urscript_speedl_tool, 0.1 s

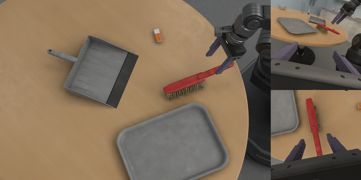R 176 1461 729, -39 91 -15, -36 0 93, 67. L 499 1483 431, -88 27 40, 41 -4 91, 110. Camera 2346, -7 92 39, 100 8 0

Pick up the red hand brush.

speedl(in_tool([-0.014, -0.002, 0.030, 0.00, 0.00, 0.00]), a=5) # right
rq_move(99) # right
speedl(in_tool([-0.027, 0.001, 0.008, 0.00, 0.00, 0.00]), a=5) # left
rq_move(0) # left
